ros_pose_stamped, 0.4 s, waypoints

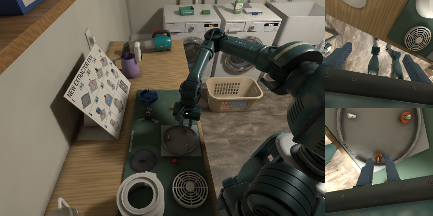R 377 -288 50, 1 1 -100, 86 -50 0, 25. L 449 172 261, 0 0 -100, 0 -100 0, 110. Base. Camera 605 225 709, -17 -69 -70, -97 25 -2
right_pose: {position: {x: 0.3765, y: -0.2885, z: 0.0504}, orientation: {x: -0.867, y: -0.498, z: -0.004, w: 0.001}}
right_gripper: {position: 0.0250}
left_pose: {position: {x: 0.4493, y: 0.1717, z: 0.2614}, orientation: {x: 1.000, y: 0.001, z: 0.000, w: 0.000}}
left_gripper: {position: 0.1100}
base: {forward: 0.0000, left: 0.0000, turn_left: 0.000}

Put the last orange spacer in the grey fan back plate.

right_pose: {position: {x: 0.3792, y: -0.3457, z: 0.0791}, orientation: {x: -0.867, y: -0.498, z: -0.004, w: 0.001}}
right_gripper: {position: 0.0338}
left_pose: {position: {x: 0.4491, y: 0.1718, z: 0.2613}, orientation: {x: 1.000, y: 0.001, z: 0.000, w: 0.000}}
base: {forward: -0.0001, left: 0.0000, turn_left: 0.000}
